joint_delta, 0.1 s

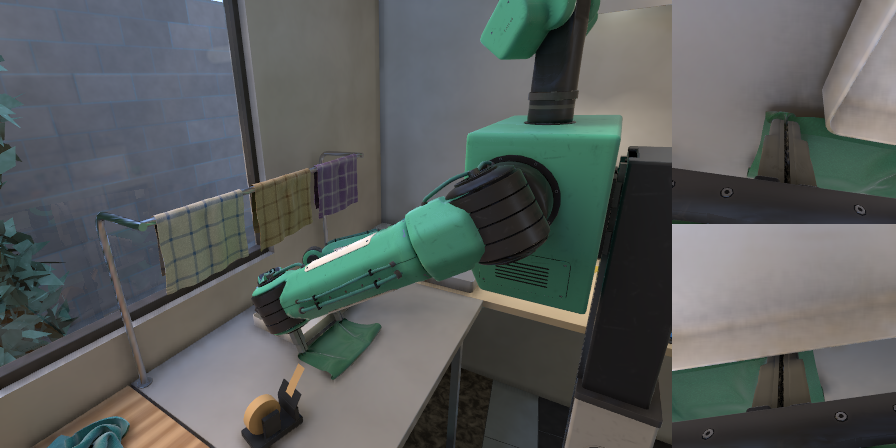R joints 50 5 -62 49 61 -99 37, 594 -61 28, -41 -1 -91, 1 -100 1, 2. L joints 60 17 -87 56 84 -88 40, 594 126 30, -41 0 -91, 1 -100 0, 2. Torso joints 793. Base. Camera -40 773 730, 56 -75 -34, -81 -58 -5

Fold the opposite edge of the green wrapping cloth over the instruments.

R500503502499502500495511 L500503501502500499498511 B500500500
